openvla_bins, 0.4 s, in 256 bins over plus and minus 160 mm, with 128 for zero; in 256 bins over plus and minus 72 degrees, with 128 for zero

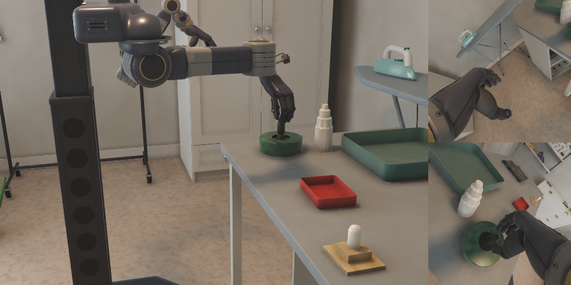R 217 -83 1531, 2 95 31, 54 25 -81, 35, tips 15 23 123, 21 72 125, 4 74 125, -12 74 122, -27 76 109. L -44 -323 1857, 2 95 31, -98 8 -20, 73, tips 15 -3 124, 21 -91 125, 4 -91 125, -12 -92 122, -28 -93 108. Base. Camera 1312, -2 -95 -31

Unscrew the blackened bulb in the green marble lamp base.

129 149 135 128 133 130 86 128 130 128 128 126 129 128 126 128 128 126 128 128 125 128 128 128 128 128 128 128 196 128 128 128 128 128 128 128 128 128 128 128 128 128 128 128 128 128 128
